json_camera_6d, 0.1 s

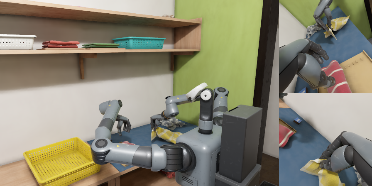R 101 252 1422, -16 91 38, -67 -38 64, 0, tips 16 38 124, 24 51 125, 6 52 126, -13 47 121. L -99 251 1291, 7 96 26, -66 24 -71, 47, tips 17 -15 124, 26 -78 125, 6 -78 124, -15 -78 121. Base. Camera 663, -2 -98 -20
{"right": {"position": [0.101, 0.252, 1.422], "rotation": [-0.728, 0.148, -0.669, -0.666, -0.384, 0.639], "gripper": 0.000, "thumb": [0.016, 0.038, 0.124], "index": [0.024, 0.051, 0.125], "middle": [0.006, 0.052, 0.126], "ring": [-0.013, 0.047, 0.121]}, "left": {"position": [-0.099, 0.251, 1.291], "rotation": [0.744, 0.120, -0.657, -0.664, 0.240, -0.708], "gripper": 0.047, "thumb": [0.017, -0.015, 0.124], "index": [0.026, -0.078, 0.125], "middle": [0.006, -0.078, 0.124], "ring": [-0.015, -0.078, 0.121]}, "base": [0.000, 0.000, 0.000]}

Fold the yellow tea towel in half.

{"right": {"position": [0.102, 0.230, 1.423], "rotation": [-0.728, 0.156, -0.668, -0.657, -0.436, 0.615], "gripper": 0.000, "thumb": [0.019, 0.059, 0.117], "index": [0.023, 0.039, 0.120], "middle": [0.006, 0.045, 0.122], "ring": [-0.013, 0.047, 0.120]}, "left": {"position": [-0.099, 0.251, 1.291], "rotation": [0.744, 0.121, -0.657, -0.664, 0.239, -0.708], "gripper": 0.047, "thumb": [0.017, -0.015, 0.124], "index": [0.027, -0.078, 0.125], "middle": [0.006, -0.078, 0.124], "ring": [-0.015, -0.078, 0.121]}, "base": [0.000, 0.000, 0.000]}
